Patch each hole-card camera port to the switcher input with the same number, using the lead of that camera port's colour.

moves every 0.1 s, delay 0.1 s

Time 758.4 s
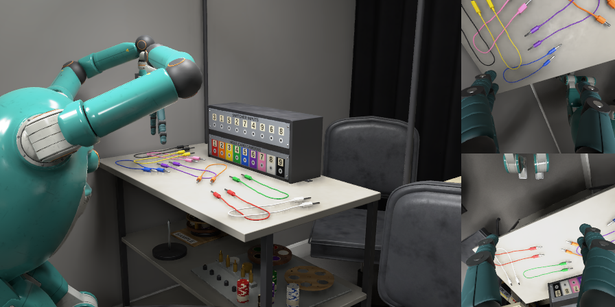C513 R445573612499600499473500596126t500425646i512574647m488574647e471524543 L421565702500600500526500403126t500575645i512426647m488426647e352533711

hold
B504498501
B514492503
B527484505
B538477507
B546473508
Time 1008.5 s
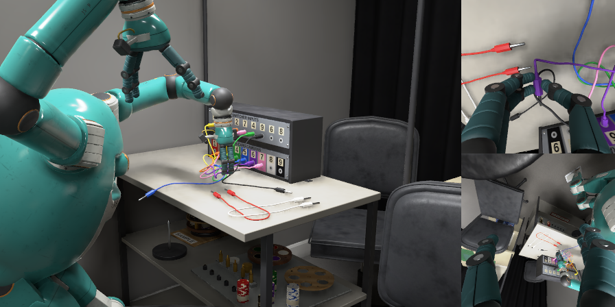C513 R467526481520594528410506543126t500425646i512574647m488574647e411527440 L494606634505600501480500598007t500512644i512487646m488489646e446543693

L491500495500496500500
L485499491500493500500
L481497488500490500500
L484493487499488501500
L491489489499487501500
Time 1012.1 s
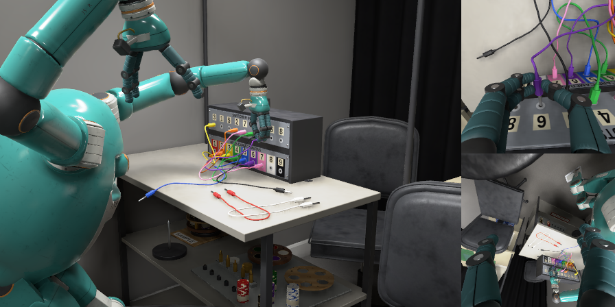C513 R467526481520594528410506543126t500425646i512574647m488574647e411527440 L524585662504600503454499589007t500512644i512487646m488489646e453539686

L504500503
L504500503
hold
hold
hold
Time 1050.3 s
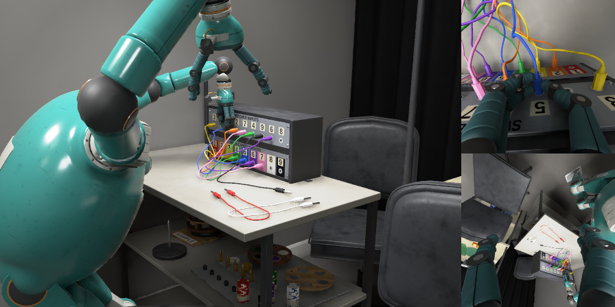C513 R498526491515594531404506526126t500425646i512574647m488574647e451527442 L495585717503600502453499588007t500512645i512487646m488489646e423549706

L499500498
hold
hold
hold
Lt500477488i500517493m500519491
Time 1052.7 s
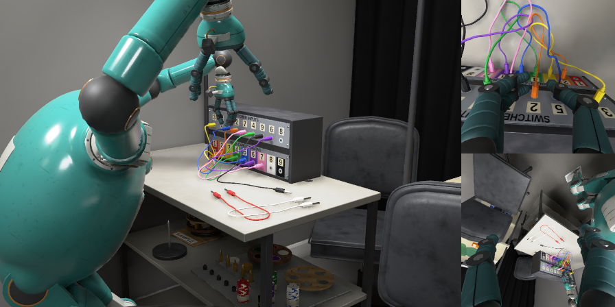C513 R499526492515594531404506526126t500425646i512574647m488574647e451527442 L495577700504600504433500574026t500522645i512479646m488479647e422546705

L503500448500474500500e514494495
L503501448499474499500e516494494
L502502448499474499500e520494492
L502508447500473500500e523497491
L502514447500473500500e524495489
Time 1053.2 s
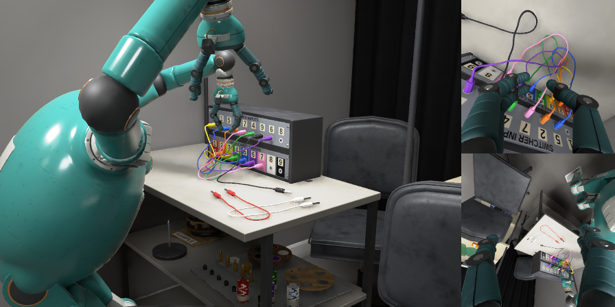C513 R498526492515594531404506526126t500425646i512574647m488574647e451527442 L495578671502600506406500535026t500522645i512479646m488479647e430542702

L503521448499474500500e524498489
L503526448499474499500
L502529448500474499500
L502530449500474500500
L502529451500475500500
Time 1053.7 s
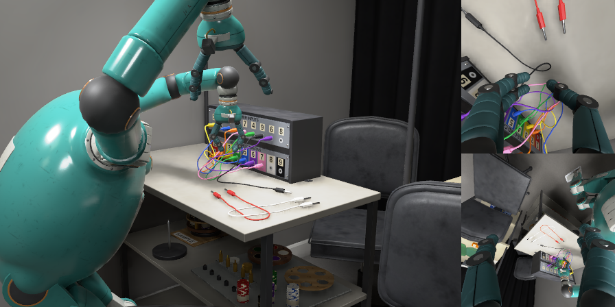C513 R499526492515594531404506526126t500425646i512574647m488574647e451527442 L496592642499600507401500486026t500522645i512479646m488479647e446544695

L502529456500478500500
L501527469499484500500
L501523482499490499500e510509492
L500515492500495499500
L500508498
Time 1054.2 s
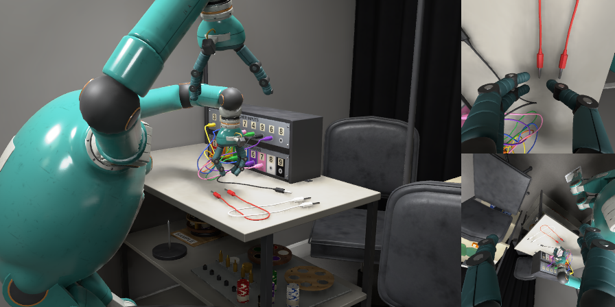C513 R499526492515594531404506526126t500425646i512574647m488574647e451527442 L497606625497600507410500457026t500522645i512479646m488479647e460550685

L500504500
hold
hold
hold
L501503498
L502508496500501500500
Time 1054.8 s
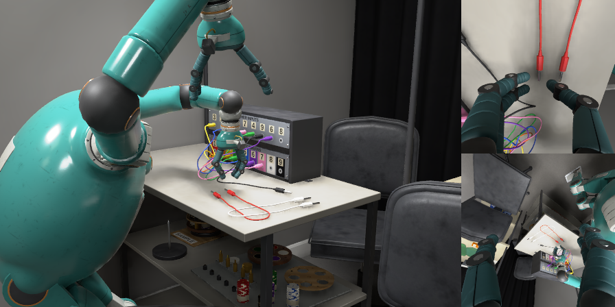C513 R499526492515594531404506526126t500425646i512574647m488574647e451527442 L497607625497600507410500456026t500522645i512479646m488479647e460551685

L503512493
L503514490500502500500
L503515489
L503516491500502500500
L502515494
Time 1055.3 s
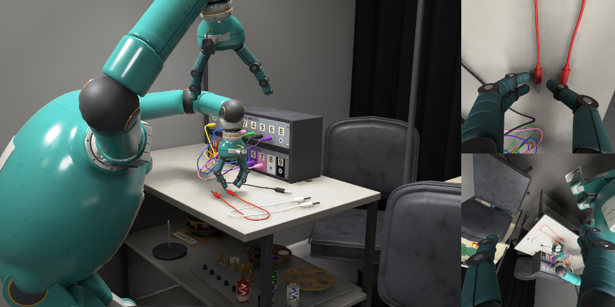C513 R499526492515594531404506526126t500425646i512574647m488574647e451527442 L499614620497600507409500459026t500522645i512479646m488479647e463555682

L501512498
L500508499
L500506500
hold
hold
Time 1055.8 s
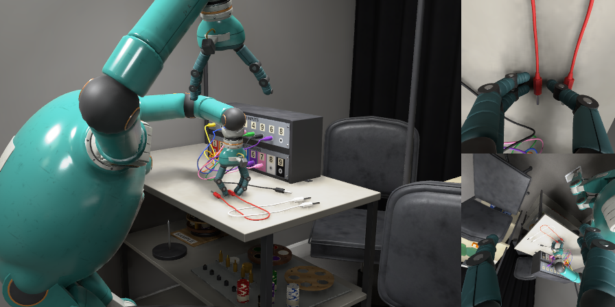C513 R499526492515594531404506526126t500425646i512574647m488574647e451527442 L499619619497600507409500459026t500522645i512479646m488479647e465559681

Lt500496500i500503501m500504500
Lm500505500
Lt500495500i500504500m500505500
Lt500495500i500505500m500505500
Lt500496500i500505500m500505500
Lt500495500i500505500m500505500
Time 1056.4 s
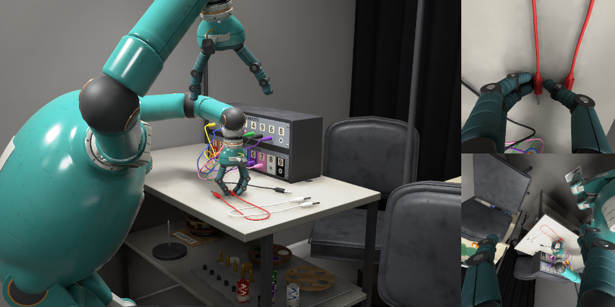C513 R499526492515594531404506526126t500425646i512574647m488574647e451527442 L499619619498600507409500459016t500517645i512482646m488484647e465559681

Lt500495500i500505500m500505500
Lt500501500i500505500m500501500
Lt500499500i500501500m500502499
Lt500487494i500509496m500511495
Lt500475487i500517492m500519491
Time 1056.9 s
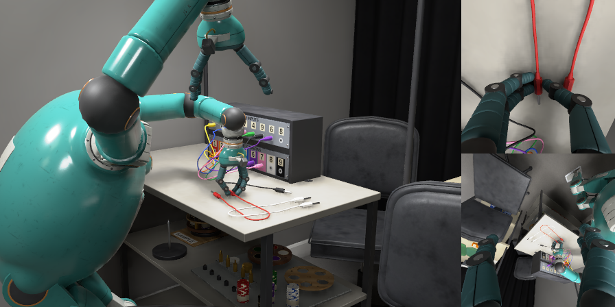C513 R499526492515594531404506526126t500425646i512574647m488574647e451527442 L499619619498600507409500459011t500515646i512486647m488487647e465559681

Lt500468480i500523488m500525487
Lt500470482
Lt500474484i500521490m500524488
Lt500479489i500517493m500520491
Lt500476487i500519492m500522490
Lt500473484i500522490m500525488
L500500500t500472483i500523489m500526487
L500496500499501500500
L501489499499503500500t500474485i500521490m500524488
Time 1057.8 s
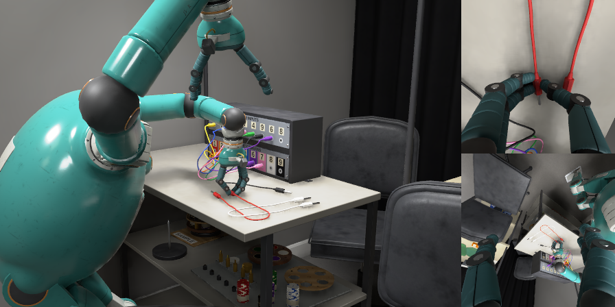C513 R499526492515594531404506526126t500425646i512574647m488574647e451527442 L499619619497600507409500459006t500511644i512487646m488488646e465559681

L502478498499505499500t500480490i500516493m500519492
L503469496499507499500
L505464491502512500500e507477490
L508462486505517500500
L510463479507521499500
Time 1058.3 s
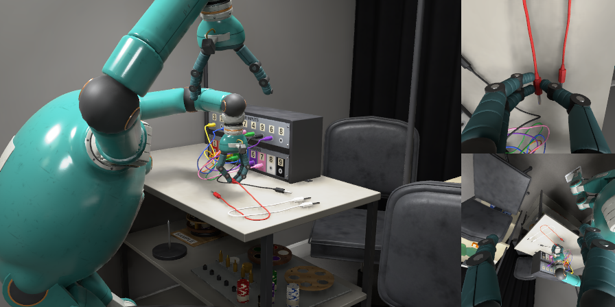C513 R498526492515594531404506526126t500425646i512574647m488574647e451527442 L500606617499600507404501472006t500511645i512487646m488488647e466552679

L511466475507523499500e517468467
L513468471508523499500e515464462
L514469468508522499500e512463459
L515471465507522499500e510468457
L516471464507522499500e506467454
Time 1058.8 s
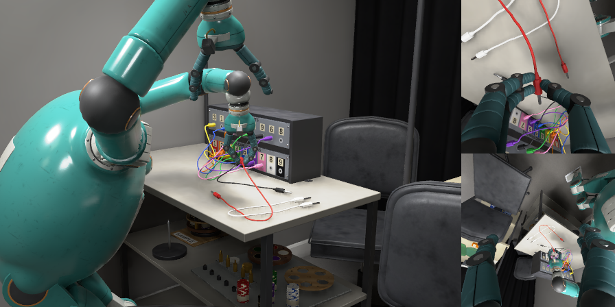C513 R499526492515594531404506526126t500425646i512574647m488574647e451527442 L507588603506598520401503513006t500511645i512487646m488488647e474534661

L516471464508523499500e503470454
L516470464508523498500t500478488i500517492m500520490e498470455
L515469466507523496500t500480489i500516493m500519491e495474460
L514467468507523493500e494480467
L513465472507523491500e492481473
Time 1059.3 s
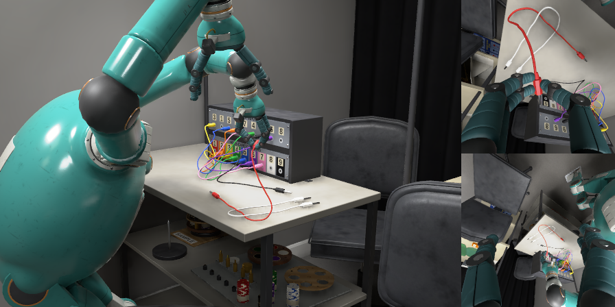C513 R499526492515594531404506526126t500425646i512574647m488574647e451527442 L516572584519594529416501554006t500511645i512487646m488488647e475518636

L512464474507523489500
L511462477507523488500
L510460480507522488500e492488492
L509459484507522489500e492488498
L508459487507523489500e490486502
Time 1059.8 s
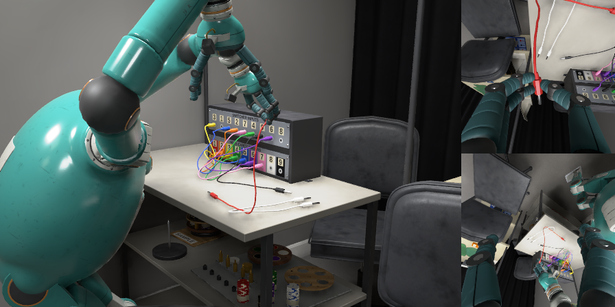C513 R499526492515594531404506526126t500425646i512574647m488574647e451527442 L523553571546584527444505583006t500511645i512487646m488488647e470509626

L506457489507523488500e488484508
L505457492506522489500e489486510
L504456495505517490500e493491509
L504456498504511490500e496496505
L503456500502506491500e493492501
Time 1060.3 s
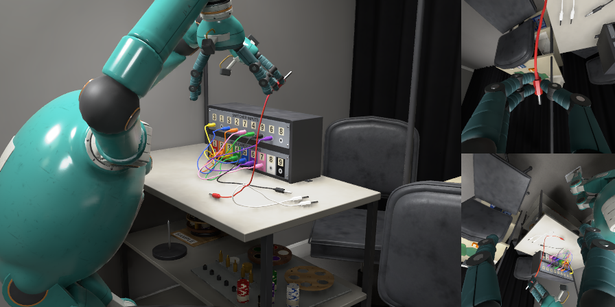C513 R498526492515594531404506526126t500425646i512574647m488574647e451527442 L527527564572568510486501599006t500511645i512487646m488488647e465502629

L501456501501503491500e491490500
L500455503500502491500t500477488i500518492m500521490e494493499
L499456505500502492500t500478488e494494500
L500460506501502492500t500480490i500516493m500519491e491491501
L499463506501502492500e491490502
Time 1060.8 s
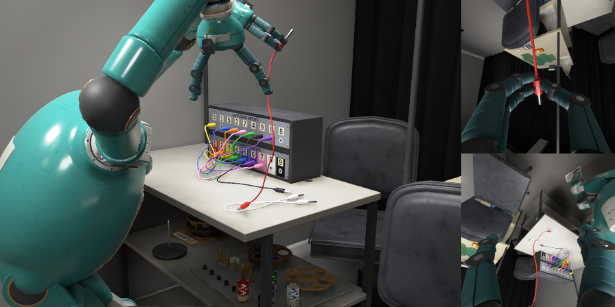C513 R499526492515594531404506526126t500425646i512574647m488574647e451527442 L528502565583555505493500600006t500511645i512487646m488488647e461498629

L498469505500502494500e495495501
L499476505500502496500e500500500
L500484504500501497500
L500490502500500498500
L500494501500500498500
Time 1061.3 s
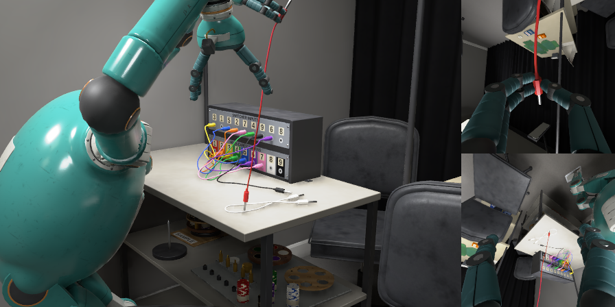C513 R498526492515594531404506526126t500425646i512574647m488574647e451527442 L528487567588547503497500600006t500512645i512487646m488488647e459496629

hold
hold
hold
hold
hold
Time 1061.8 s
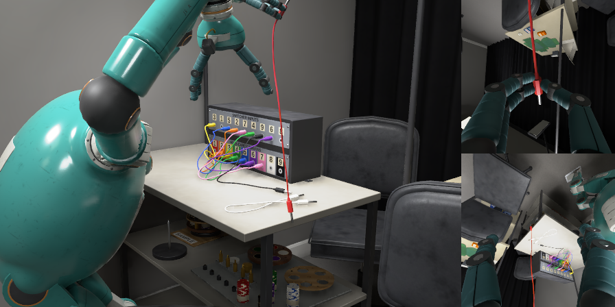C513 R499526492515594531404506526126t500425646i512574647m488574647e451527442 L528485567589545502497500600006t500512645i512487646m488488647e459495629

hold
hold
hold
hold
hold
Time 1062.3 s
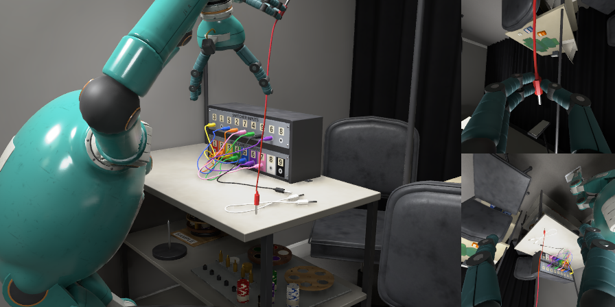C513 R499526492515594531404506526126t500425646i512574647m488574647e451527442 L528485567589545502497500600006t500512645i512487646m488488647e459495629

hold
hold
hold
hold
hold
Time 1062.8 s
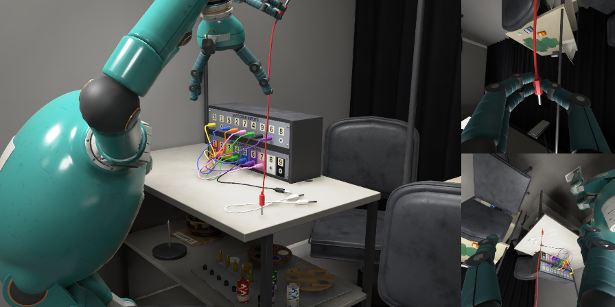C513 R499526492515594531404506526126t500425646i512574647m488574647e451527442 L528485567589545502497500600006t500512645i512487646m488488647e459495629

hold
hold
hold
hold
hold
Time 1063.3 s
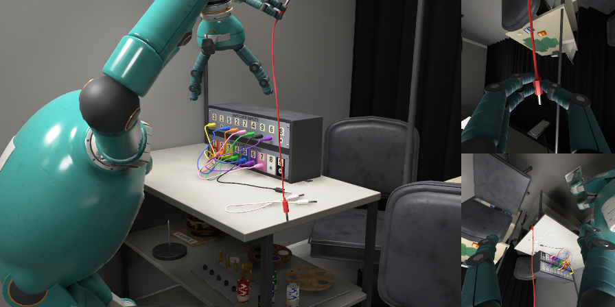C513 R499526492515594531404506526126t500425646i512574647m488574647e451527442 L528485567589545502497500600006t500512645i512487646m488488647e459495629

hold
hold
hold
hold
hold
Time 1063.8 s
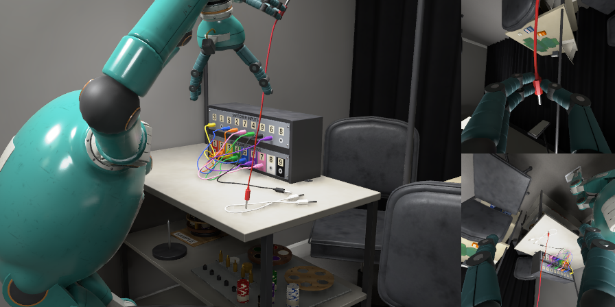C513 R499526492515594531404506526126t500425646i512574647m488574647e451527442 L528485567589545502497500600006t500512645i512487646m488488647e459495629

hold
hold
hold
hold
hold
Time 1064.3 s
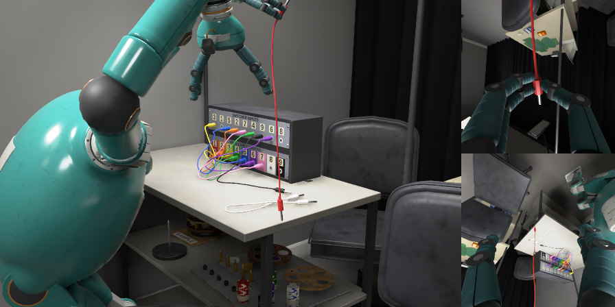C513 R499526492515594531404506526126t500425646i512574647m488574647e451527442 L528485567589545502497500600006t500512645i512487646m488488647e459495629

L497499504
L493497510500499500500
L487494519500497501500
L482492526500496501500
L477491532500496500500
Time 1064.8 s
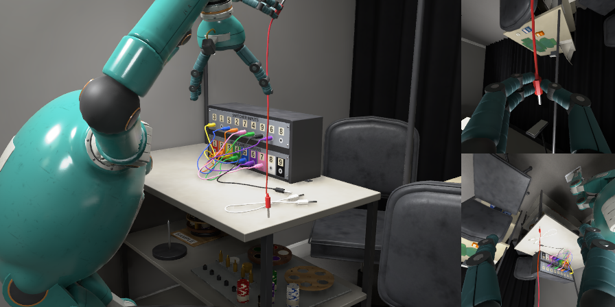C513 R499526492515594531404506526126t500425646i512574647m488574647e451527442 L526484571589545504496500600006t500512645i512487646m488488647e457495633

L474492536500495500500
L472494538500495501500t500479489i500517492m500520490
L472496538500495501500t500476487i500519491m500523488
L471499537500495503500t500473485i500522490m500525487e484497528
L471503536499495505500t500472484i500523489m500526486e483498526
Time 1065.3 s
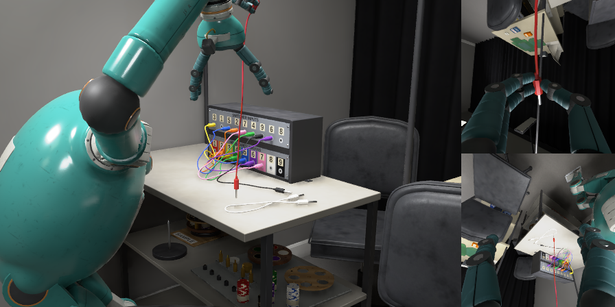C513 R499526492515594531404506526126t500425646i512574647m488574647e451527442 L511480592588545512487500599006t500511645i512487646m488489646e451493648

L470506536498495507500
L469510535498495507500
L470513534499495507500e481502527
L470516533499495507500e473500529
L470519532499495507500e471502530
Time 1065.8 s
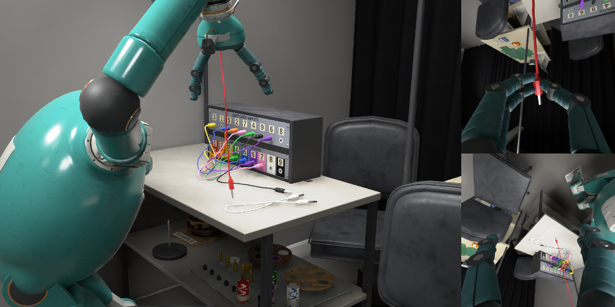C513 R499526492515594531404506526126t500425646i512574647m488574647e451527442 L494485612582555519477500597006t500511645i512488646m488489646e442494663

L472523531498495507500e472505529
L474525530497496508500e473509528
L475527529497496510500e475512526
L476529528497496510500e478514525
L477530527496496510500e479516525
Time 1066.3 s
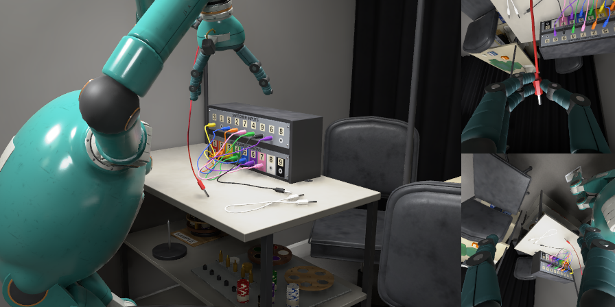C513 R499526492515594531404506526126t500425646i512574647m488574647e451527442 L478498629571566523469500595006t500511645i512488646m488489646e427497679

L479531527496496510500e479519524
L481533527496496510500
L482534527496497510500
L482534526496497510500
L482535527496496510500
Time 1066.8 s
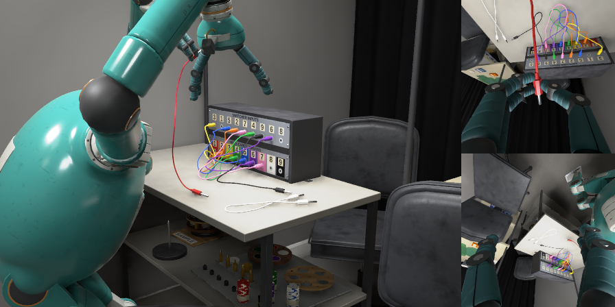C513 R499526492515594531404506526126t500425646i512574647m488574647e451527442 L467516644557579522462501593006t500511645i512488646m488489646e415509692

L483535528497496510500
L483534528497496509500
L483534529496496509500
L483534530495496508500t500477488i500518491m500522489
L484533532494496506500t500481491i500515493m500519491
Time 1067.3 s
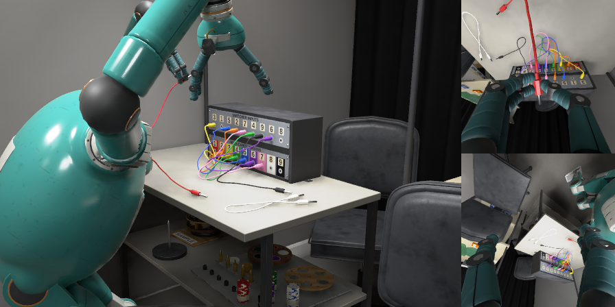C513 R499526492515594531404506526126t500425646i512574647m488574647e451527442 L456535659540590520456500590006t500511645i512488646m488489646e399523701

L484532533493496504500t500479489i500517492m500520490
L484532534493496504500
L485531535493496505500
L486531535493496505500t500476487i500519491m500522489
L488531535493496504500t500473485i500521490m500525487
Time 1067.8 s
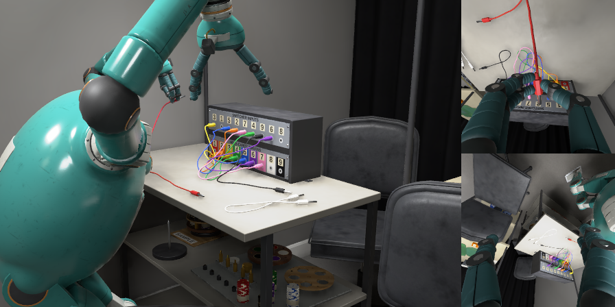C513 R498526492515594531404506526126t500425646i512574647m488574647e451527442 L448554677530595510449507586006t500512645i512488646m488489646e374538700

L489531535493496504500t500472483i500522488m500526486
L491532536494496505500e483509492
L494533536494497504500i500522489e490508495
L497533535492498501500
L498533535490499499500
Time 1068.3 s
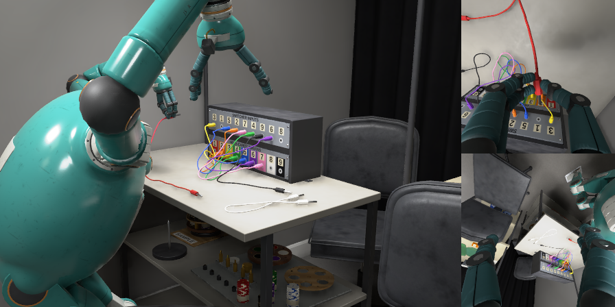C513 R498526492515594531404506526126t500425646i512574647m488574647e451527442 L442569694522598499443514581006t500511645i512488646m488489646e361545695

L499534535490501497500
L502534535490501496500
L503532532491501496500
L504530528492501497500
L504525523493501497500e513501508
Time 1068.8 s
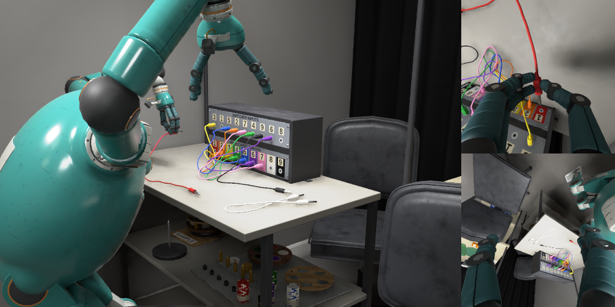C513 R498526492515594531404506526126t500425646i512574647m488574647e451527442 L443588713526594480444532576006t500511645i512488646m488489646e361545695

L503519519494500498500e513503508
L502512513496500498500t500475486i500520490m500524487
L502508508t500480490i500516493m500520490
L501504503t500481490i500515493
Lm500519490
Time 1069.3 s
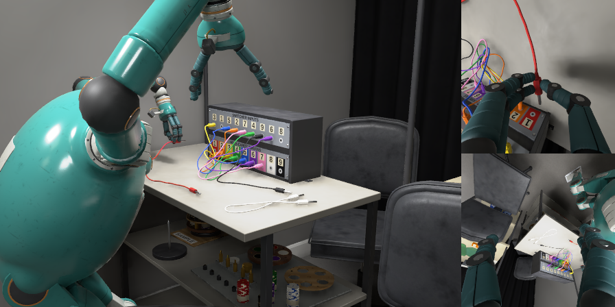C513 R499526492515594531404506526126t500425646i512574647m488574647e451527442 L445599724530590468446543572006t500511645i512488646m488489646e366546698

Lm500519491
hold
L500500500
L502502500499500499500
L505505500499501499500
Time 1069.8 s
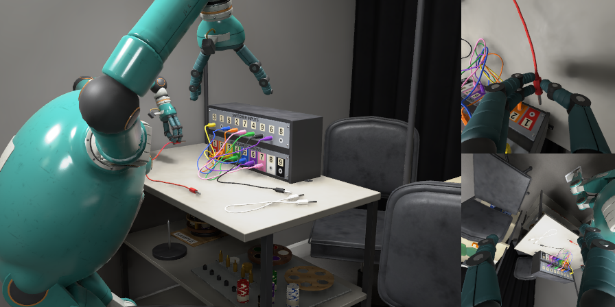C513 R499526492515594531404506526126t500425646i512574647m488574647e451527442 L445599724530590469446543573006t500512645i512488646m488489646e366546698

L510508501499502497500
L514512502498503496500
L517515503497503495500
L520516504497504494500
L521515505497504493500
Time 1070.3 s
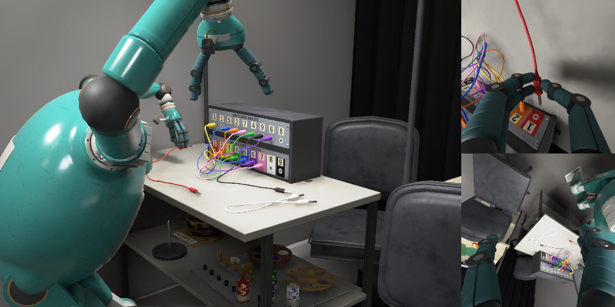C513 R499526492515594531404506526126t500425646i512574647m488574647e451527442 L451604724534587464452549573006t500512645i512488646m488489646e372545700

L521513506498503494500
L521511508499502496500
L522508509
L520506509500501499500
L517505508
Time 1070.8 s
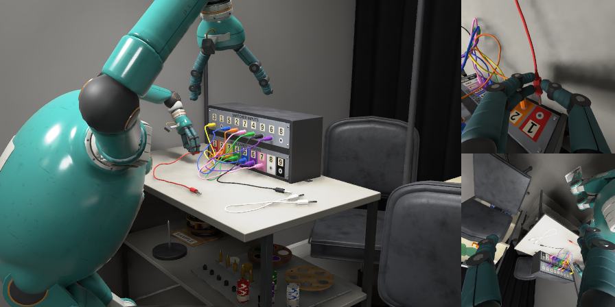C513 R499526492515594531404506526126t500425646i512574647m488574647e451527442 L464611728539582459460556573006t500512645i512488646m488489646e386541705

L514503506
L511502505e514501503
L508501504
L504502503
hold
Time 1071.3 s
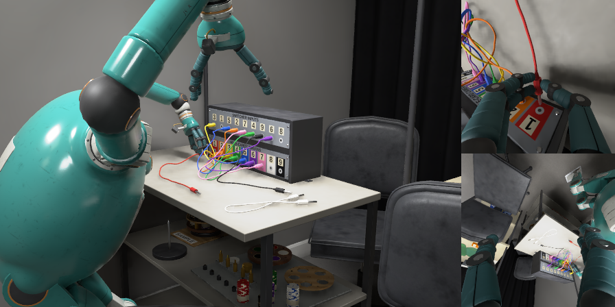C513 R499526492515594531404506526126t500425646i512574647m488574647e451527442 L470613731539582458461556573006t500512645i512488646m488489646e397539706

hold
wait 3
L502499501
L503499502501500499500
L504500503
L504500503
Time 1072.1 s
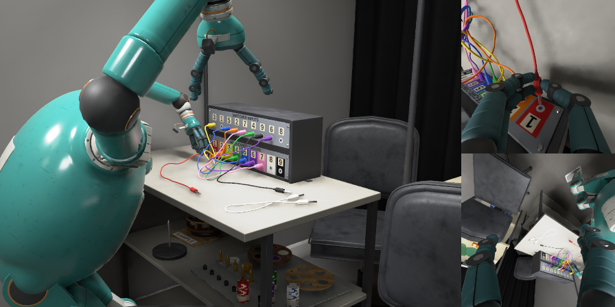C513 R499526492515594531404506526126t500425646i512574647m488574647e451527442 L471613732540582459461556573006t500512645i512488646m488489646e398539706

L504500503501501500500
L504500503501501499500e503504502
L504500503
L503500504
L505499503
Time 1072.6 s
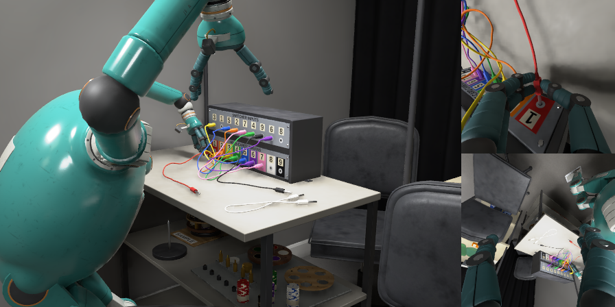C513 R499526492515594531404506526126t500425646i512574647m488574647e451527442 L473613734540582459462555574006t500512645i512488646m488489646e400540706

L504500503
hold
hold
hold
L504500503
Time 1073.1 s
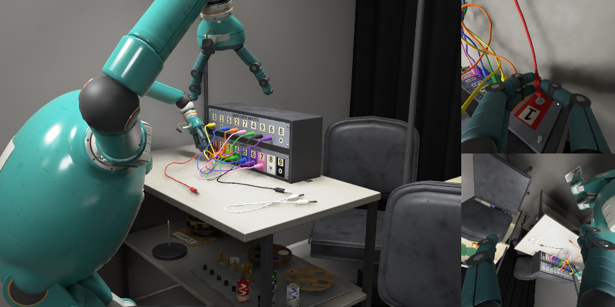C513 R499526492515594531404506526126t500425646i512574647m488574647e451527442 L475613735541582459462555574006t500512645i512488646m488489646e402541707

L508500505
L510500506t500479489i500517492m500520490
L510500507t500476487i500519491m500522489
L510500508t500473485i500521489m500524487e511508501
L512500508t500472483i500522488m500526486e511509501
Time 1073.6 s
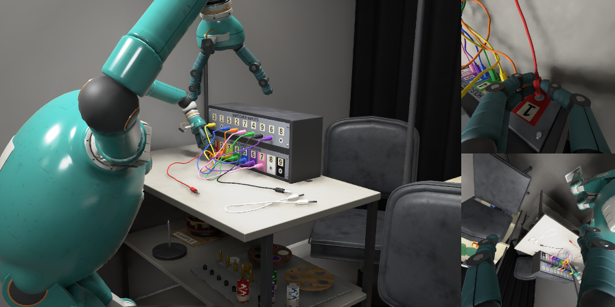C513 R498526491515594531404506526126t500425646i512574647m488574647e451527442 L477613737540582459462555574006t500512645i512488646m488489646e407542707

L512501508t500472484e512507500
L511500507i500522489e512505500
L510500506t500471482m500524487e508504500
Le505503500
hold
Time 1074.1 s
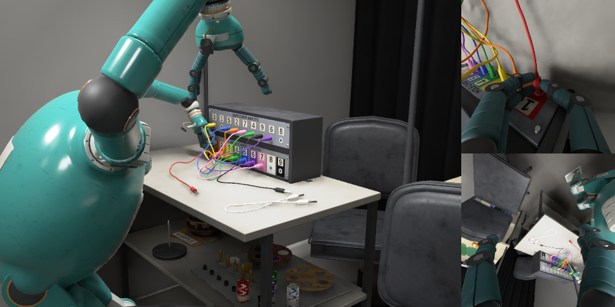C513 R498526491515594531404506526126t500425646i512574647m488574647e451527442 L479613738539582458463556574006t500511645i512487646m488489646e411545707

hold
L504500501
L499500498
L499500497
hold
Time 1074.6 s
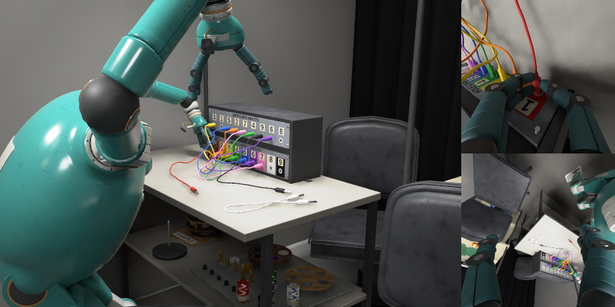C513 R498526492515594531404506527126t500425646i512574647m488574647e451527442 L479613738540582459463555574006t500511644i512488646m488488646e408544707

hold
Lt500478488i500517493m500519492
Lt500492497i500506498m500507498
Lt500501500i500499500m500499500
L500501498t500502500i500498500m500498500
Lt500502500i500497500m500497500
Lt500502500i500497500m500497500
